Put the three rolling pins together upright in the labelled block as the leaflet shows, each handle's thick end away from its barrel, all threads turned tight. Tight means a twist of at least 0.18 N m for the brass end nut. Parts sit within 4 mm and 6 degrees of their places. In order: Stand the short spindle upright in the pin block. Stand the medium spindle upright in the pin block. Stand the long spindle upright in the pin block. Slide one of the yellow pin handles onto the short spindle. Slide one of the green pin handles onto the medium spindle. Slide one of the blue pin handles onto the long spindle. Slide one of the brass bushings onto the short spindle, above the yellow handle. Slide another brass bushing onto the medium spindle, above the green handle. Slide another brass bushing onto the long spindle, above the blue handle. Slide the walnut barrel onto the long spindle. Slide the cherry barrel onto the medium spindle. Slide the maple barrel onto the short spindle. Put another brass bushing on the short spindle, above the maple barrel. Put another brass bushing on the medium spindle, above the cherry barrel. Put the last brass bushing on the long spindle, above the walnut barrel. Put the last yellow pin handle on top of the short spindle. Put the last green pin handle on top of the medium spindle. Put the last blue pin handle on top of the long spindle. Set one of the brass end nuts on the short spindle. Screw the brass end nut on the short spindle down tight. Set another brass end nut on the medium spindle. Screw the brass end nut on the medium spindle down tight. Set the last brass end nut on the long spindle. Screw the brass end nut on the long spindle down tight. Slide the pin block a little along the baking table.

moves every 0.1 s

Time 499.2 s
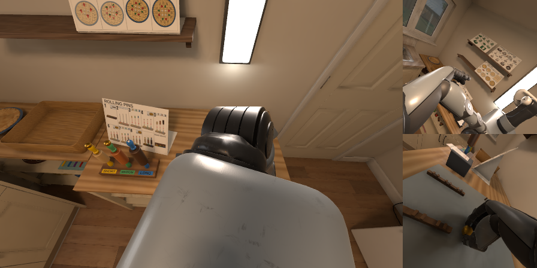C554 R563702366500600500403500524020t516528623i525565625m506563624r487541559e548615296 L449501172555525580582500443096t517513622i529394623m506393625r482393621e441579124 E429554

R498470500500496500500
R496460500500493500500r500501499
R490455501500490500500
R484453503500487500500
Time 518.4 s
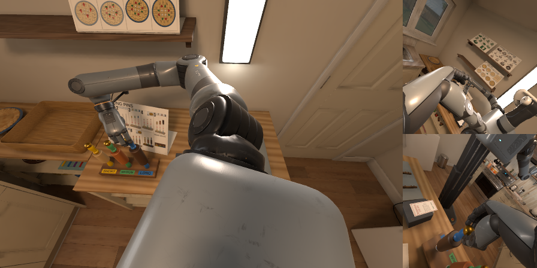C554 R423628338500600499542500409023t516527624i525566625m506566625r487540566e495565356 L449501172555525580582500443096t517513622i529394623m506393625r482393621e441579124 E429554

R500500500500525500500t503526490i499487496m500487494r500500497
R501500500500542500500t504532486i499483494m500483492e533484508
R502499501500550500500t503526490i499486495m500486494r500500497
R502499501500551500500t504527489i499485495m500485494r500500497
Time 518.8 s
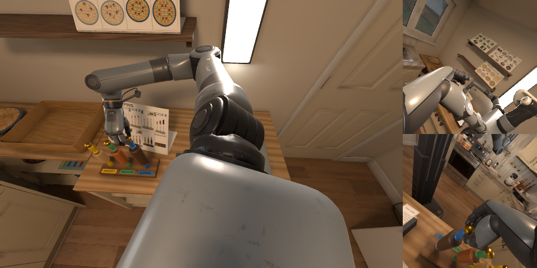C554 R423628338500600500489500401018t516531623i525565624m506565624r487540563e507559359 L449501172555525580582500443096t517513622i529394623m506393625r482393621e441579124 E429554

R501499500500551500500
R501499500500550500500t505526490i499486496m500486494r500500497
R500500500500543500500t505524491i499487496
R500500500500536501500t505523491i499488496m500487495r500501497
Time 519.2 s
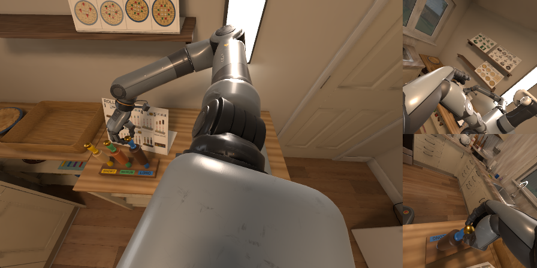C554 R423628338501600500426501433018t516530623i525565624m506565624r487541560e521546358 L449501172555525580582500443096t517513622i529394623m506393625r482393621e441579124 E429554

R500500500500533501500t504521492i499489496m500488495
R501500500500530500500t503520493i499489497m500489496r500501498
R501500499500528500500r500501498
R500500499500528501500t503521493
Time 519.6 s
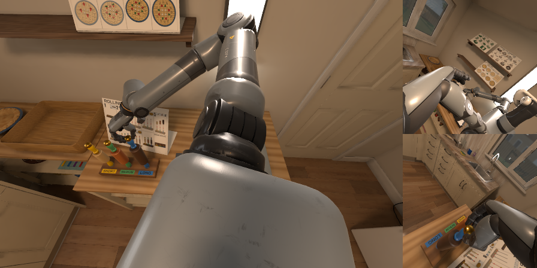C554 R423628338501600500404501474018t516530623i525565624m506565624r487542557e526541357 L449501172555525580582500443096t517513622i529394623m506393625r482393621e441579124 E429554

R500500498500530500500
R501500498500535500500
R500500499500541501500
R499500501500546500500
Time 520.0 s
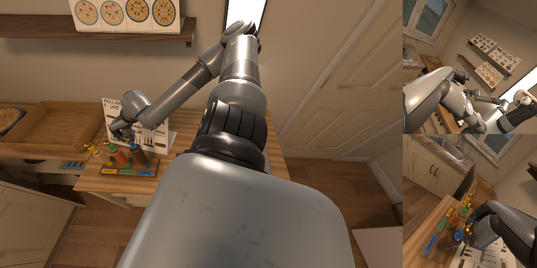C554 R423628337500600500403500525018t516530623i525565624m506565624r486542556e528546357 L449501172555525580582500443096t517513622i529394623m506393625r482393621e441579124 E429554

R499500501500549500500
R499500500501550500500
R499500500501550499500
R499500499500550499500
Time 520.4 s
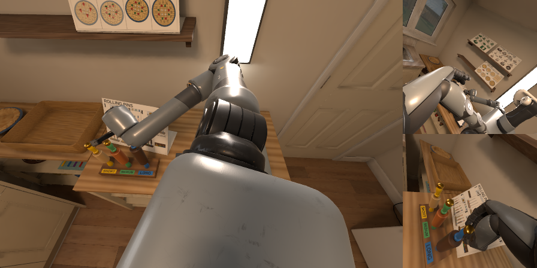C554 R423628338499600499448500585018t516530623i525565624m506565624r486542556e519569356 L449501172555525580582500443096t517513622i529394623m506393625r482393621e441579124 E429554

R499500499500549498500
R499500498501534498500
R499499498501513499500t504520494r500501500
Rt504518494i499490497m500490496
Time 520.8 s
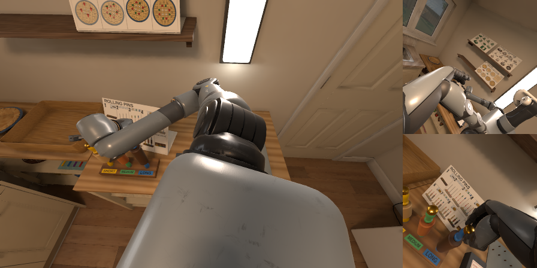C554 R423628337499600500494500600018t516530623i525565624m506565624r486543556e507582352 L449501172555525580582500443096t517513622i529394623m506393625r482393621e441579124 E429554

Rt503513496i499493498m500493497
hold
Rt502514496
Rt502515496i499492498m500492497
